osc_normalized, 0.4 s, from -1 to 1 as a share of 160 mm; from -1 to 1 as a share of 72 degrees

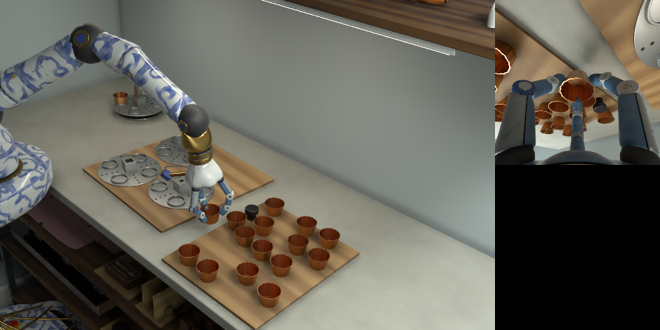R 379 -509 66, 11 -12 -99, 97 22 8, 42, tips 0 -30 146, 25 14 145, -25 15 146. Base. Camera -453 -1412 917, 63 59 -50, 70 -71 4

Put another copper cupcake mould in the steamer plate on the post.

[0.277, 0.533, 0.038, 0.000, -0.004, 0.183, 0.62, 0.000, 0.000, 0.000, 0.000, 0.000, 0.000, 0.000, 0.000, 0.000, 0.000, 0.000, 0.000]
